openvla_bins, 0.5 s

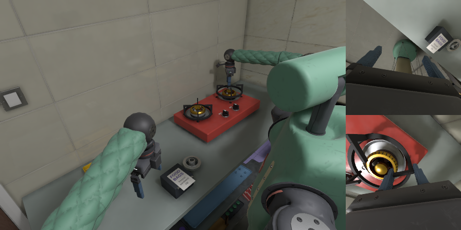R 422 -249 1599, 9 83 55, 8 -56 83, 50. L -75 211 688, 8 84 54, 40 -52 75, 110. Base. Camera 863, -7 -84 -54

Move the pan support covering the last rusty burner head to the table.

184 83 123 128 128 128 92 128 128 127 128 128 128 255 128 128 128
